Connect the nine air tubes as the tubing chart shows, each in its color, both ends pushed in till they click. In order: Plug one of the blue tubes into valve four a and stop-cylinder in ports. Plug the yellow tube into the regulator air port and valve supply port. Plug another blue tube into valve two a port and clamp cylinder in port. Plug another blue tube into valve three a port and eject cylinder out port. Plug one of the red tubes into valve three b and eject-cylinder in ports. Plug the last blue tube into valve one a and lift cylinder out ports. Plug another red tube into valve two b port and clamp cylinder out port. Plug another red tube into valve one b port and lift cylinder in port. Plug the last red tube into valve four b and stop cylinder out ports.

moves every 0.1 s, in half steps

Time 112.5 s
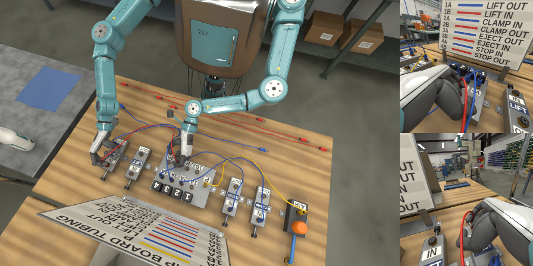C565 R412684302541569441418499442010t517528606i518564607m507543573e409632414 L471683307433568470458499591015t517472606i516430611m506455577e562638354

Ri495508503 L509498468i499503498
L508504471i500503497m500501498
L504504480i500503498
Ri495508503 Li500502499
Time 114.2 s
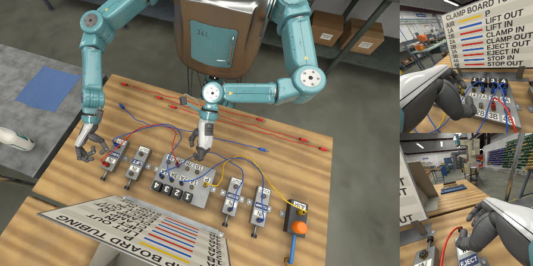C565 R403674306542570442418501442012t517528606i517567608m506544575e402624417 L496662308460589479472510595012t517472606i517434608m506457574e580618347

R479432549523496520500 L593502519503514456500e552468501
R496426547535496530500 L591504517503514456500e548470502
R507448564542496535500 L593506516505514455500e545472505
R509474587544494536500 L591506517505514455500e544472506
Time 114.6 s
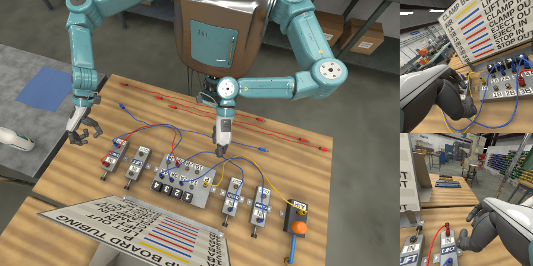C565 R401662319526589463420498440012t517528606i517566608m507543575e396611423 L517663312488598484486514598012t517472606i517434608m506457574e591612347

R507490599545494538500 L590504518503514456500e543476509
R506498602545494538500 L590506518502514455500e541476509
R509500602545496538500 L590510516503514456500
R511506601545496538500 L587514515505514455500
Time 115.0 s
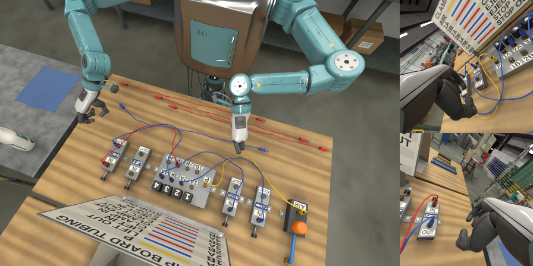C565 R402661342501600493423496437012t517528606i517566608m507543575e393604428 L537665315518597486501515599012t517472606i517434608m506457574e600607349

R508512595545494538500 L583522517505514455500
R508528590544494536500 L577536516503516456500
R508546580544496536500e511500476 L570550515503516456500
R508562571545496538500e519510461 L566560513502514455500
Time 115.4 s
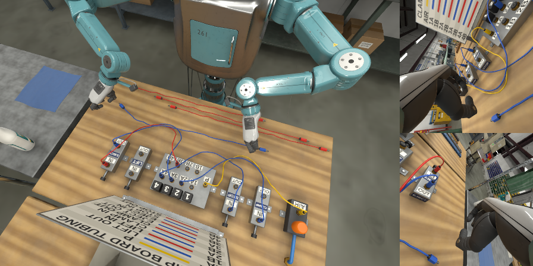C565 R402668362475594523426497433012t517528606i517566608m507543575e393602427 L554673319547587484516509598012t517472606i517434608m506457574e605608351

R508574566545496538500e528524448 L560566513502514455500
R506582563544496536500 L557570513502514458500e489522497
R506584560542496535500 L550572511503512462500
R505580553535496530500 L542566508503510470500
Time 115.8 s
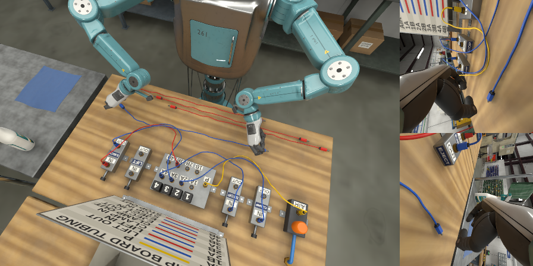C565 R403684376452573548429499430012t517528606i517566608m507543575e399609417 L567687321569570480527501596012t517472606i517434608m506457574e603613351

R504568531522496518500 L524554505501506483500
R502548511508498509500 L508536503
R500526503501500501500 L500518500
hold
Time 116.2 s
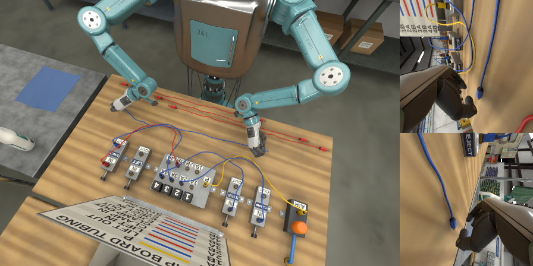C565 R403693379447567552430500429012t517528606i517566608m507543575e404617413 L569693321572566479529500596012t517472606i517434608m506457574e601617351

hold
R501502499 L499502501
R501514499 L501512504
R499528499 L504524507
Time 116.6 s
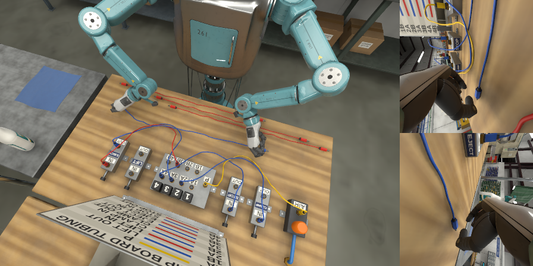C565 R403695379447567552429500429012t517528606i517566608m507543575e404618413 L569695322571567479529500596012t517472606i517434608m506457574e601618351

R499534499 L503532506
R500534500 L501532501e489514499
R500530500 L501528501e490510498
R500522500 L500520500
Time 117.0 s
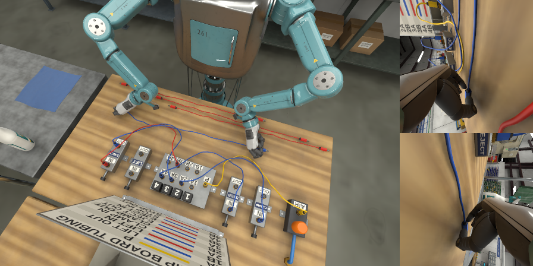C565 R403701379447567552429500429012t517528606i517566608m507543575e406622412 L570701323571567479529500596012t517472606i517434608m506457574e599621351

R500512500 L499512501501500501500
Rt500498500i500499500
Rt501501499i501496499m500500498
Rt501504498i501494497m500500497
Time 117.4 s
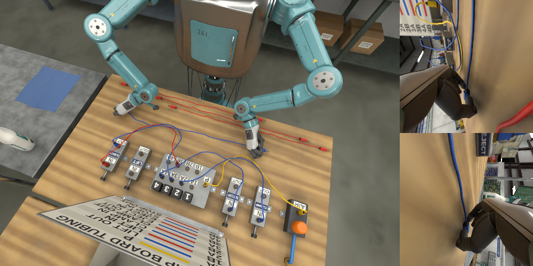C565 R402701378447567552429499429011t517528605i518565607m507543573e406623412 L570701323571567479529500596012t517472606i517434608m506457574e599622351

Rt501507498i501492497m500500497 Lt501498500i501503500
R501502501t501507499i501493498m500500497 L500504500t501496500i501505500
Rt501505499i501494499m500500497 L500502500
Rt501505499m500500497 Lt501496500i501505500
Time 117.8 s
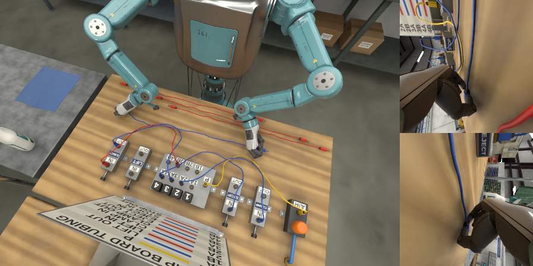C565 R403702378447567552430500429004t517533605i518560606m507543569e406623412 L569701322571567479529500596007t517469606i518437608m506457574e599622351

Rt501506498i501493498m500500497 Li500505500
Rt501507498m500500497 Lt500498500i500505500
Ri501492497m500500497 Lt500501500i500501500
Rm500500497 Lt500499499i500503498m500500499
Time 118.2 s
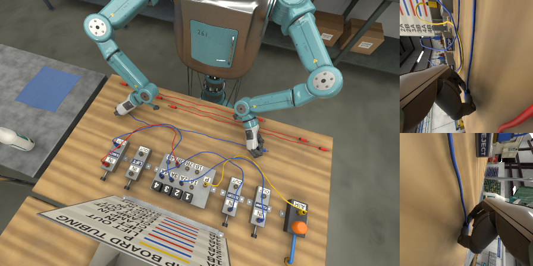C565 R403701378447567552430500429004t517533606i518560607m507544566e406622412 L569701322571567479529500596005t517468606i518440608m506457574e599622351

Lt501496498i501505497m500500497
Rm500501498 Lt501493497i502508496
Li501507497m500500497
L501502501500500500500t501492497i501509497m500500497
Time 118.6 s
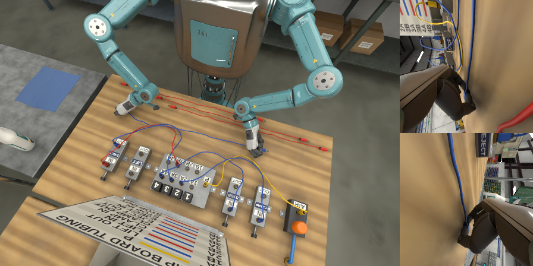C565 R403701378447567552430500429004t517533606i518560607m507544563e406622412 L569701322571567479529500596003t517467606i518440607m506456571e599622351

Lm500500497
R499502501t502509495i502490495 Lt501490495i502511495m500500497
R499496501t503516491i504483490m500500501 L501496501t503482490i504517489m500500497
R499488501t503521487i504479486e499486499 L501490501t503477486i505522485m500500497
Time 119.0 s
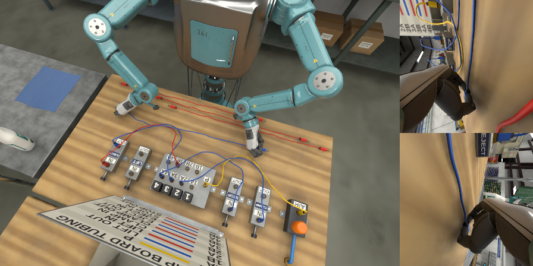C565 R403701378447567552430500429004t518533606i518559607m507544564e406622412 L569701323571567479529500596003t518467607i518441608m506456567e599622351

R499482501t502520488i504480488m500501500 L500482500t503478486i505520486m500500497
R501478501t501518489i504483491m500501498 L500478500t502480488i504517489m500500497
R501478501t500514492i502488494m500501497 L500478500t501485491i503513493m500500497
R499480499t500511494i502491495 L500480500t500488493i502510495m500499498
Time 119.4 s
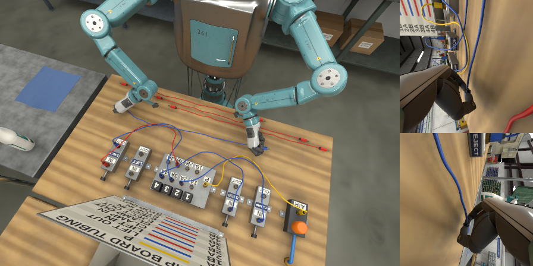C565 R403696379447567552430500429003t518533606i519558607m507546562e405619412 L569696323571567479529500596002t519467607i518442608m507456563e601619351

hold
R500496500m500500501 L501496499m500499500
hold
L499500499
L499502499
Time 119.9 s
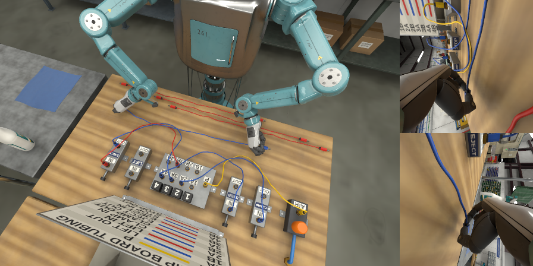C565 R403695378447567552430500429003t518534606i520558607m507546562e405618412 L570695322571567479529500596003t519467607i519442608m506455563e601618351

L500514500
L500528500
L500528500
L499522501
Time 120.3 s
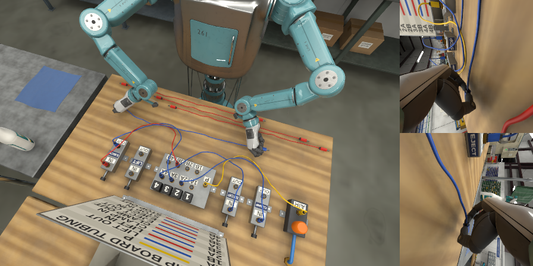C565 R403695378447567552430500429003t518534606i520558607m507546562e405618412 L570700322571567479529500596003t519467607i519442608m506455563e600621352

L499516501
L500514500
Lt501486492i502513493
Lt502484490i503515491
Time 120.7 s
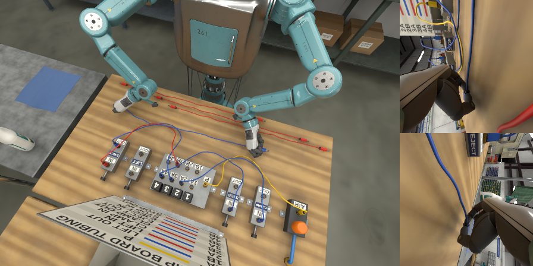C565 R403695379447567552430500429003t518534606i520558607m507546562e405618412 L569701322571567478529501596002t517466606i520442608m506455563e599622352

Lt503482490i502517489
Lt503480488i500518488
R500500500 Lt504478485i504521485
R501496499499500499500 L503508503t504476484
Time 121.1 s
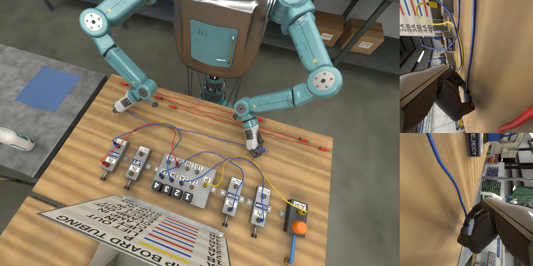C565 R403696379447567552430500429003t518534606i520558607m507546562e405618412 L569701322571567478529501596002t517466607i519442608m506455563e599622352

R506480489493500493500 L503502503i505522484
R511458476484502485500 L501492501e499490496
R519436467476504479500 L503480500
R522424461469504474500e475450526 L497466497500498503500t503480486i504519486
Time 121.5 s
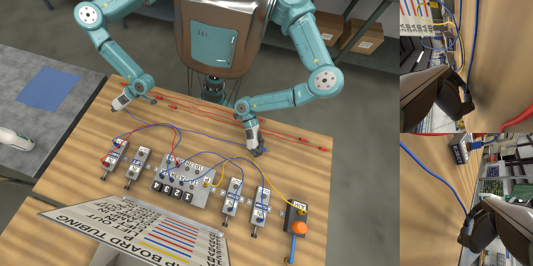C565 R405688374455577545429499430003t518534606i520558607m507546562e401614415 L569699322571567479529500596002t516466607i518442608m506455563e600621351

R523420457466504471500 L479438489498492518500t503484490i504516490m500499498
R523420457466504471500 L460408477495486537500t502488493i503512492
R522426456467504473500 L449392471495482545500t501489494i502511493m500500499e532448506
R524432452467504473500 L443390468495482551500m500500501e524448505
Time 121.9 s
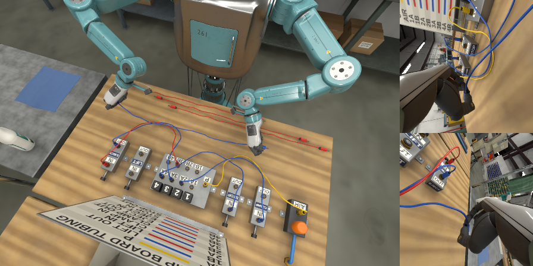C565 R411672364473593525426497433003t518534606i520558607m507546562e396605422 L562683319556581483520508598003t517466607i518442608m506454561e605612352

R531446445467504470500 L437398463493482552500e514458503
R536460438467504470500 L431412460493480552500e501468499
R537474431466504471500 L420434454495480554500
R540486425466502471500t501512493i501490494 L408456446495480554500t502488493i503512492
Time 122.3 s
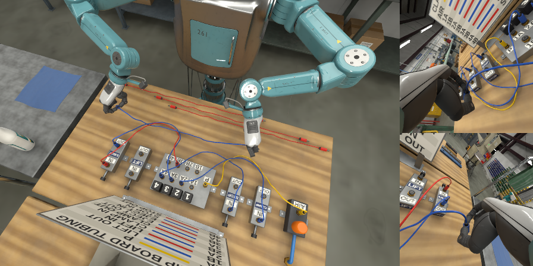C565 R419663350494600502424497436003t518534606i520558607m507546562e396603423 L546665310523596484501516599003t516466607i518442608m506454562e606605352

R542494421466502471500t501514492i501488493 L399478443495480551500t502485491i503515490
R543498420466504471500t502517490i502486491 L395494441493482549500t502483490i503517489
R546502420466504471500t502519488i503484489e517520474 L394500443492482551500t502481488i503518487e440526484
R546502420466504471500t502521486i504482487 L392502441492482551500t503479486i503520485e433526485
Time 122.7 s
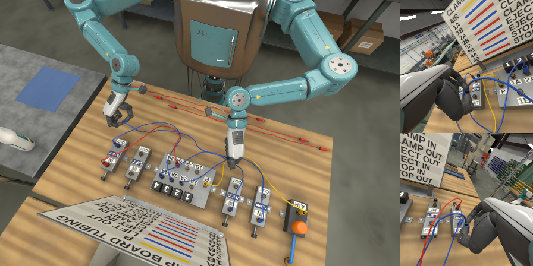C565 R429662333515596477421498438003t518534607i518558607m507546562e399607418 L522662298489598482481516597003t516466607i520443608m506454562e594609348

R543506423464504473500t503523484i505480485 L392502441493482549500t504477484i504522483e428532490
R540516428464504473500 L394506443493482549500i504522483e427538494
R531538442466504471500 L402518446492482551500e431544501
R522562461467504473500i505480486 L414540453490482552500e437556508
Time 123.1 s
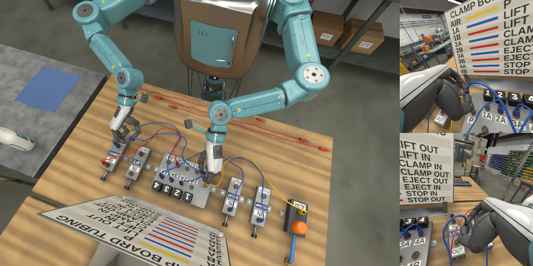C565 R438665317532583455419499441003t519534607i518558607m507546562e403616414 L499662286458587475463509592002t516466607i519442608m506454562e578616346

R512576478470502476500 L441574467492482551500e455572516
R509578489475502482500 L465600483492484545500e472582523
R504562496 L486592494496490528500
R503540500494500497500t501522485i504481487 L496564501497496511500
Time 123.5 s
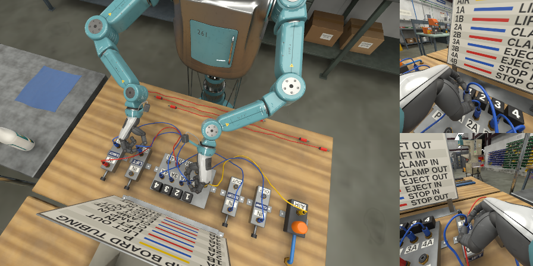C565 R440679313541570442418500442003t519534607i518558607m507546562e405629416 L489678280437570466451499587002t516466607i519442608m506454562e571631350

R500518500t500518488i503484490m500500499 L500532503t505477485i505522484
R500508503t500514491i503488493m500500498 Lt504480488i504519487
Rt499510493i501491495m500500499 L500502500500500500500t504484491i503516490m500500499
Lt503487493i503513493
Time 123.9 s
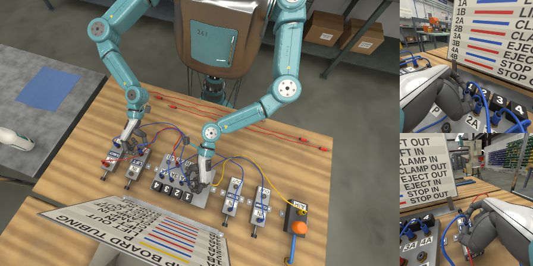C565 R440681313542569441418500442002t517535605i524558608m507546561e405631416 L489682281437569465451500587003t516466607i518442609m506454562e570633351

Rt502509495m500500501
Lm500500501
hold
hold
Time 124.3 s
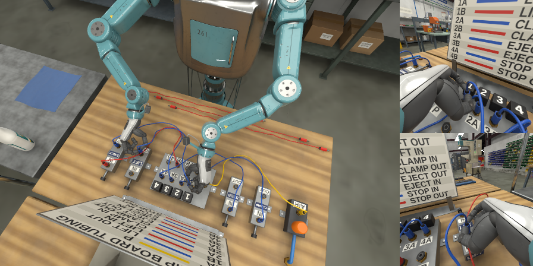C565 R440682313542569441418500442003t518534606i518559608m507546562e405631416 L489682281437569465451499587003t517466607i518443609m506454562e570633351

hold
hold
hold
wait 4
R497500497500500503500i502489494m500499501 L504502496499500496500
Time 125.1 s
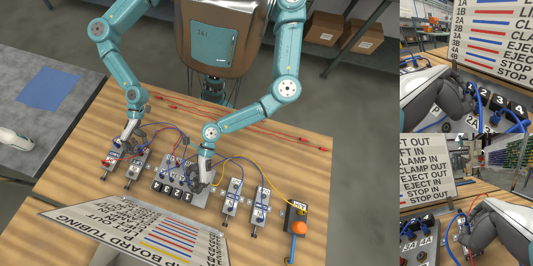C565 R440682313542569441418500442003t518534606i518559608m507546562e405631416 L489682281437569465451500587003t517466607i518443609m506454562e570633351

R494502497500500506500 L507502493499500490500
R493502495501500507500 L507502493499500487500
R494502497501500507500 L509502495498500489500
L506502497499500493500
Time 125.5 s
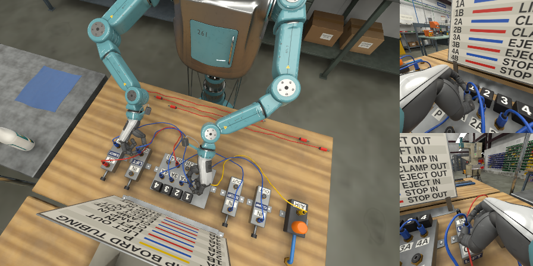C565 R439682312539571441418497442003t518534606i518559608m507545563e406630416 L491683279442573464451504587003t517466607i518443609m506454562e569632351

hold
hold
hold
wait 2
R499504499499500501500 L499506501497500500500
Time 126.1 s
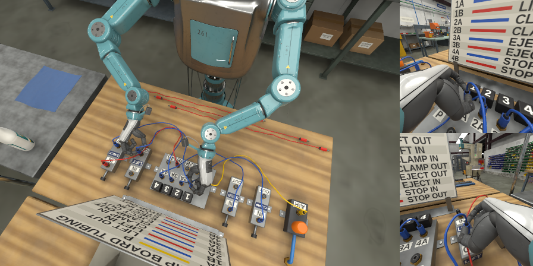C565 R439682312538571441419496442003t518534606i518558608m507545563e406630416 L491683279443574464451505587003t517466607i518443609m506454562e569632351

R499510499 L499510501494500500500
R500514500 L499514501
R500514500 L500512500
R499512501 L500512500
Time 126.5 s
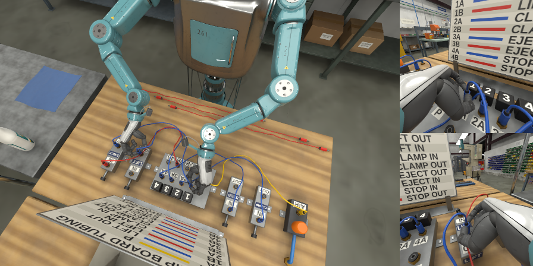C565 R439684312538571441419495442003t518534606i518558608m507545563e407632416 L491685279443573462451507587003t517466607i518443609m506454562e568634352

R499514501t500511495i503488493 L501516499501500499500t502484492i503515491
R499518501503500500500t500513493i503486491 L501520501t503482490i504517489
R500520500t500516492i502485490 L501522501t502480488i504519487
R497520500503502500500t501518489i500484489 L503522500t502478486i505521485
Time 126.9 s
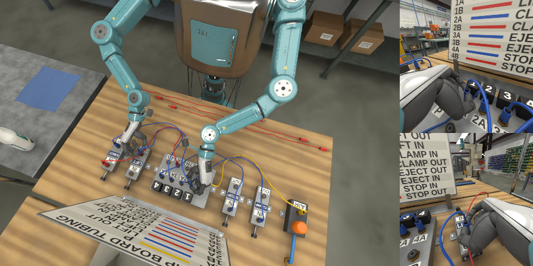C565 R439686312538571441419495442003t518534606i519558607m507545563e407633416 L491687280443573462452507587003t518466607i518442609m506454562e568635352

R499518501t502520488i503481487 L500520500t502476485i505523483
Rt502522486i504479485 L500516500503498500500t503475484i506524482
hold
Ri505479484
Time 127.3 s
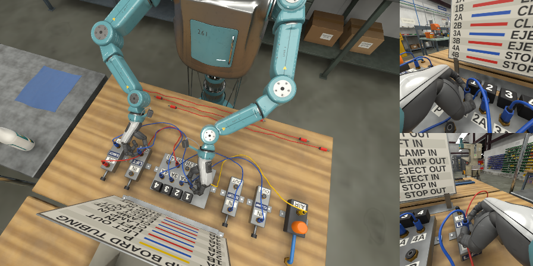C565 R439687312537572441418495443003t518534606i519558607m507545563e407633416 L491688280444574463451507587003t519466607i518442609m506454562e567635352

R500510500
hold
hold
hold
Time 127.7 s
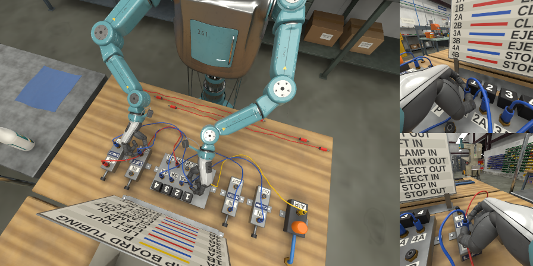C565 R439687312537572441418495443003t519534606i519558607m507545563e407633416 L491688280444574463451507587003t519466607i518443609m506454562e567635352

hold
hold
R500514500
R499518501
R500524503
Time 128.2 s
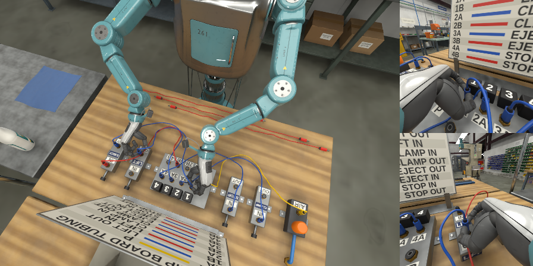C565 R439687312537571441418495443003t519534606i519558607m507545563e408634416 L491688280444574463451507587002t519466607i518443609m506454562e567635352

R500528503
R501522501
hold
hold
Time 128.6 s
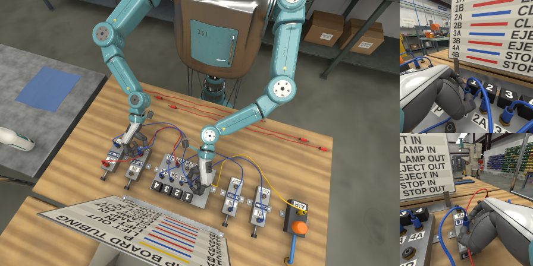C565 R438689313537571441418495443003t519534606i519558607m507545563e408635416 L491688279444574463451507587002t519466607i518443609m506454562e567635352

hold
hold
R500508500t500517491i504483489 L499506501i506523482
R500504500500500500500t499506497i501494497 L499504501500500500500t501481489i504517488m500501503
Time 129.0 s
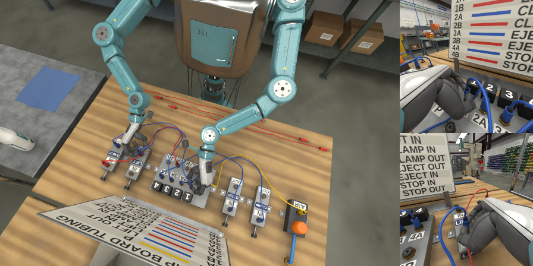C565 R438689313537572441418495443003t519534606i518558607m507545563e408635416 L491688280444574463451507587002t519466607i518442609m506454562e568635352

R500502500t500499500i500501500e500496497 L497502500t499494497i501503495m500502507
R500498500e499494499 L497500500t498505500i499493498m500503509
R500486500500500497500t500498500i500502500e494490500 L500492500501500504500t498507501i499491499m500501506
R501474499497500494500t500497501i500502500e491486502 L500482500501500510500t498508502i499491501m500500504e513488494
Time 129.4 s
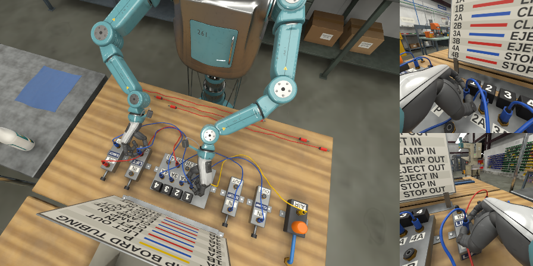C565 R439687313538571441418496443005t519532606i518560607m507545563e407634416 L491687280442573463451505587009t518471607i518435607m506457571e568635352

R507466496498500491500t499494501i499506500m500500502 L493478501502500511500t499506500i500496501m500499505e509488495
R513470496499500493500t499495500m500499506 L483480502502500511500m500499503
R524478503499500493500t498498499m500498507 L475486512502500511500t500501499i500501500
R534488510499500493500m500499507 L471490521502502509500
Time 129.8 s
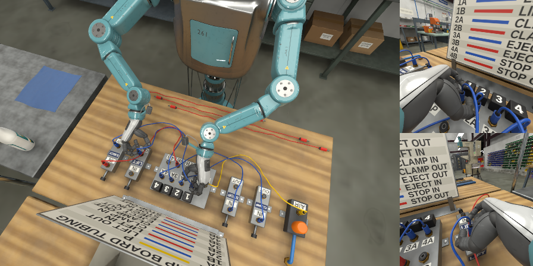C565 R443681313542568440418500443012t518527606i517565608m507543569e406631416 L487683281436568464451500587014t516474606i518433608m506456575e569634352

R532498514500500494500m500500506 L476496524503502506500t501500499
R522504512 L485502522
R508510506 L495510510t501499500
R500518500 L500518500
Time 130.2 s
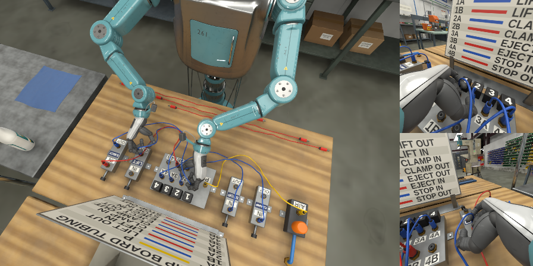C565 R446682314543567440418501443012t517528606i517566608m507543574e407633416 L485683285435567465451498587013t517473606i518434608m506456574e568635352

R496524498 L503524494
R494528500503500500500i500501500 L504530496503500497500t501499500m500501500
R494534500506500500500m499500501 L503536497i499500500
R497542500507500499500 L500542497507498499500
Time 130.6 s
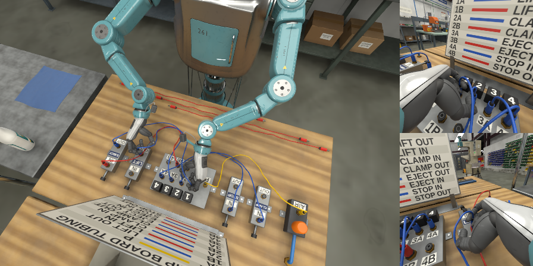C565 R445683314542568440418500443011t517528606i519565607m506543573e408634416 L485685284436568464451500587011t518472606i518435607m506457573e567636353

R499548499507500496500i498502501m499501502 L500548497m499500501e490510504
R499552499e507512496 L501552499t500500501e491510505
L501546499i498498501m500499502e497512506
R499544501i498503502m500500503 L501544499508500500500e495514507
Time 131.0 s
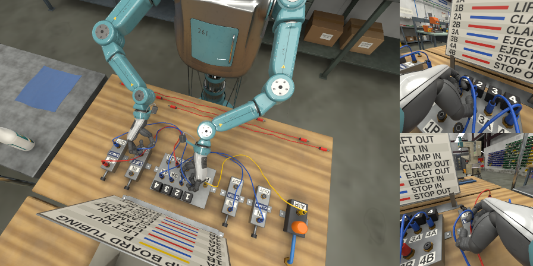C565 R445685314541568440418499443012t517528606i519565607m505544573e408634415 L485686284437568464451500587010t518472607i519435607m506457573e566636353

Ri497503502
R499544501507502493500m501500503 Li497497501m500499503
Ri497503502 Lt500501500
Lt499501500
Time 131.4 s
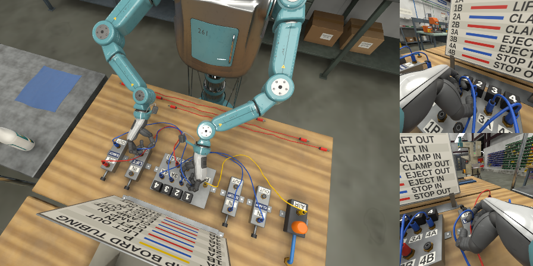C565 R445685314541569440418499443012t517528606i519565607m506543574e408634415 L485686284437569464451501587011t518472607i519435607m506457573e566636353

R497544500i496503502 L503542497i496497501
R499534501 L501530499507498505500
R500522500505500493500m500501502 L501512499505498506500m500500503
R501504501502500493500i496503502 L505496493503500506500i496498501
